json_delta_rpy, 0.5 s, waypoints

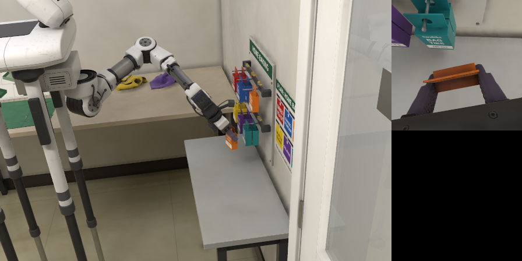R 805 -14 214, 53 14 -84, 26 -97 0, 55. Base. Camera 506 -1520 1093, 9 87 -48, 99 -14 -7

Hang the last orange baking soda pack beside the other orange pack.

{"arm": {"position": {"x": 32.9, "y": 33.3, "z": 103.7}, "rotation": {"roll": -0.1, "pitch": -0.1, "yaw": -11.5}, "grip": 0.48}}
